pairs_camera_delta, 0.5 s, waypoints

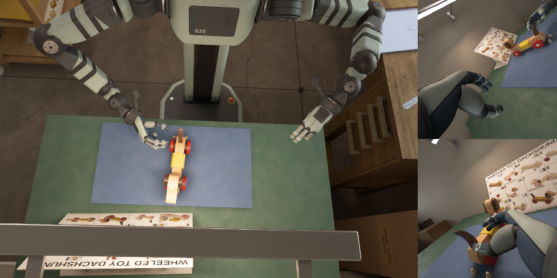R -146 -12 1015, 96 17 22, -7 90 -43, 38, tips 12 14 105, 20 65 106, 5 66 105, -8 35 51. L 288 -18 957, -29 52 80, 59 -56 58, 42, tips 13 -12 105, 20 -67 105, 6 -66 105, -8 -34 56. Base. Camera 1065, 6 -32 -95

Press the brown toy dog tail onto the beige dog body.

R: position x=-45 y=-18 z=-52 rotation rx=+0.0 ry=+0.0 rz=-0.1 grip=+11 thumb thumb_x=+0 thumb_y=-6 thumb_z=+0 index index_x=+0 index_y=+6 index_z=+0 middle middle_x=+0 middle_y=+6 middle_z=+0 ring ring_x=+0 ring_y=-1 ring_z=+4 | L: position x=+0 y=+0 z=+0 grip=-1 thumb thumb_x=+0 thumb_y=+0 thumb_z=+0 index index_x=+0 index_y=+0 index_z=+0 middle middle_x=+0 middle_y=+0 middle_z=+0 ring ring_x=+0 ring_y=+0 ring_z=+0 | base forward=+0 left=+0 turn_left=+0.0
